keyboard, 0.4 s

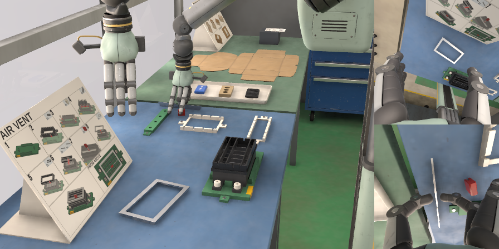R -25 663 1798, 0 100 0, -34 0 -94, 13, tips 0 -16 129, 23 103 129, 0 14 131, -23 99 132. L -146 354 1018, 0 100 -1, -6 1 100, 126, tips 0 76 145, 23 -74 147, 0 -74 147, -23 -74 147. Base. Camera 679, -1 38 92, 100 2 0

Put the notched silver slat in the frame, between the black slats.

R> x5 thumb 0 3 0 middle 0 -4 0 ring 0 -1 1
